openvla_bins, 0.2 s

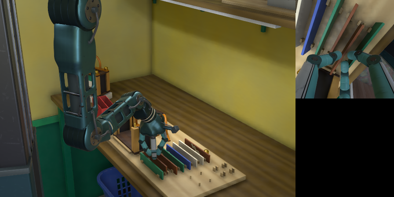R 23 201 1428, 6 90 42, -85 27 -45, 16, tips 0 -17 153, 14 8 152, -14 8 152. Base. Camera 813, -1 -92 -39

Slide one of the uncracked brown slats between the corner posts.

128 139 133 128 128 128 17 128 131 128 125 127 128 131 127 128 128 128 128
